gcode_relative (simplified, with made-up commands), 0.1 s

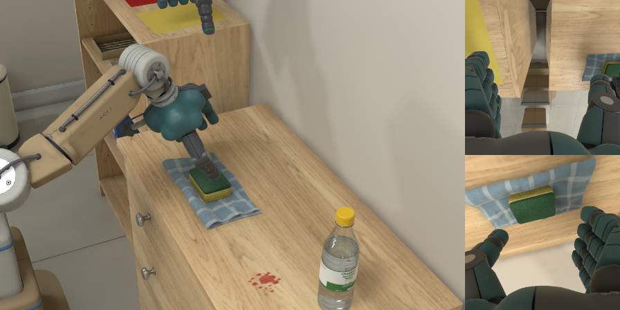R 544 -388 119, 47 12 -88, 13 97 20, 116, tips 0 -72 180, 43 70 184, 14 70 184, -14 70 184, -43 70 184. L 657 -67 288, 1 0 -100, 1 -100 0, 156, tips 0 97 180, 43 -93 183, 14 -93 183, -14 -93 183, -43 -93 183. Camera 92 -1513 940, 35 74 -57, 91 -42 0

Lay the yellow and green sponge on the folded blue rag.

T1 G91 G1 X-14.0 Y2.9 Z12.1 A0.0 B0.0 C0.0 S117.0
T2 G91 G1 X-0.5 Y0.2 Z0.3
